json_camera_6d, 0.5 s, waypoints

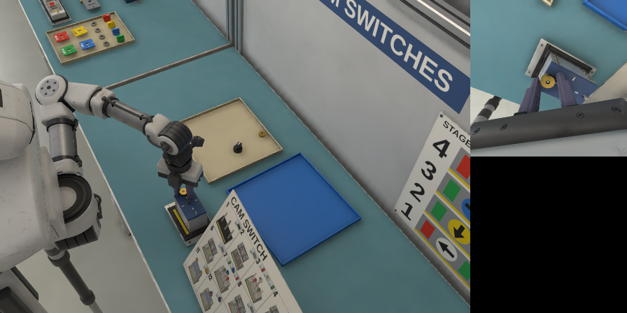R -143 98 1285, 0 64 77, 94 26 -22, 28. Base. Camera 1153, 0 -63 -77
{"arm": {"position": [-0.143, 0.098, 1.285], "rotation": [0.336, -0.726, 0.600, 0.942, 0.258, -0.216], "gripper": 0.028}, "base": [0.000, 0.000, 0.000]}

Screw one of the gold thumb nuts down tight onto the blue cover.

{"arm": {"position": [-0.143, 0.097, 1.287], "rotation": [0.137, -0.763, 0.631, 0.991, 0.104, -0.089], "gripper": 0.011}, "base": [0.000, 0.000, 0.000]}
